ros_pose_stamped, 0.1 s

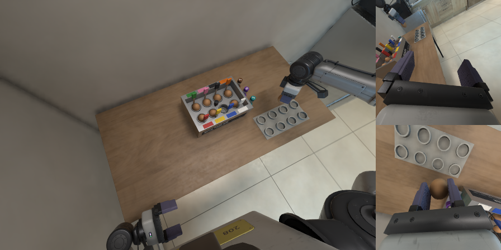R 378 -570 190, -21 -13 -97, -53 85 0, 38. L 112 64 194, -8 -98 -18, -82 16 -54, 94. Base. Camera 211 -20 784, 32 -12 -94, -36 -93 0
right_pose: {position: {x: 0.3775, y: -0.5704, z: 0.1898}, orientation: {x: 0.271, y: -0.955, z: 0.035, w: 0.119}}
right_gripper: {position: 0.0380}
left_pose: {position: {x: 0.1116, y: 0.0640, z: 0.1942}, orientation: {x: 0.336, y: -0.689, z: 0.553, w: 0.326}}
left_gripper: {position: 0.0940}
base: {forward: 0.0000, left: 0.0000, turn_left: 0.000}

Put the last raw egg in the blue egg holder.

right_pose: {position: {x: 0.3974, y: -0.5197, z: 0.2081}, orientation: {x: 0.212, y: -0.969, z: 0.028, w: 0.120}}
right_gripper: {position: 0.0340}
left_pose: {position: {x: 0.1116, y: 0.0646, z: 0.1941}, orientation: {x: 0.336, y: -0.690, z: 0.553, w: 0.326}}
